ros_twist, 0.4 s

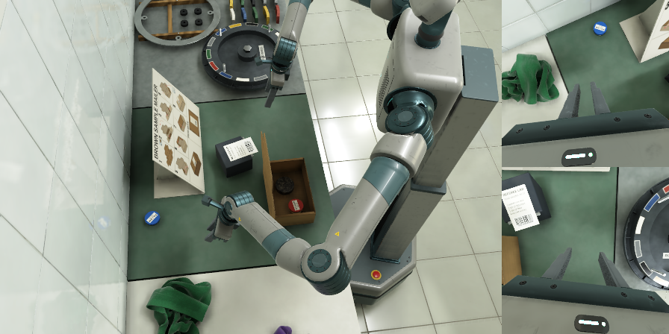R 512 -182 965, 20 3 -98, 15 -99 0, 67. L 604 434 965, 41 1 -91, 3 -100 0, 26. Base. Camera 349 1039 2399, 10 -52 -85, -98 -18 0

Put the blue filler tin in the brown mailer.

right_twist: {linear: {x: -0.003, y: 0.001, z: 0.002}, angular: {x: 0.00, y: -0.01, z: 0.00}}
right_gripper: {position: 0.067}
left_twist: {linear: {x: -0.003, y: 0.001, z: 0.002}, angular: {x: 0.00, y: 0.00, z: 0.00}}
left_gripper: {position: 0.026}
cmd_vel: {linear: {x: 0.036, y: -0.016}, angular: {z: -0.028}}
